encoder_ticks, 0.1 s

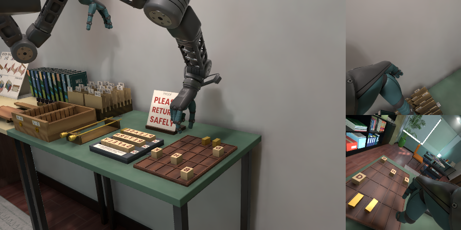R joints 48 51 -86 71 -90 88 25, 375 -390 863, 1 0 -100, -100 10 -1, 24, tips 15 20 124, 15 74 125, 6 43 74, -10 40 66. L joints 25 13 -28 132 6 -114 33, 458 117 1211, 0 0 -100, -100 0 0, 96, tips 15 12 123, 21 -106 124, 4 -106 125, -13 -107 122. Torso joints 547. Camera -414 -1000 1235, 73 61 -31, 63 -78 -6
2595,2623,1069,2858,1023,3045,2333,24,15,20,124,15,74,125,6,43,74,-10,40,66,2331,2200,1731,3545,2120,746,2422,96,15,12,123,21,-106,124,4,-106,125,-13,-107,122,547

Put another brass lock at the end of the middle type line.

2602,2618,1077,2762,1032,3056,2251,24,15,20,124,15,74,125,6,44,74,-10,40,65,2332,2200,1731,3545,2121,746,2421,96,15,12,123,21,-106,124,4,-106,125,-13,-107,122,547
